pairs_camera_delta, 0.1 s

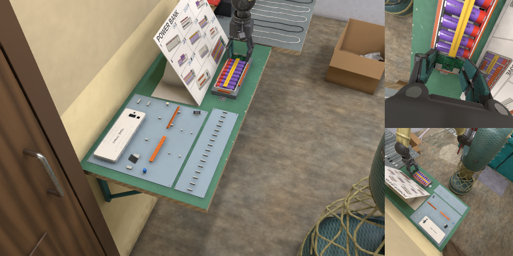R 188 -298 1447, 4 68 74, -93 -24 27, 62. Camera 926, -3 -67 -74

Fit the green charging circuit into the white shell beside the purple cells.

position x=+0 y=-2 z=-2 rotation rx=+0.0 ry=+0.1 rz=-0.1 grip=-1
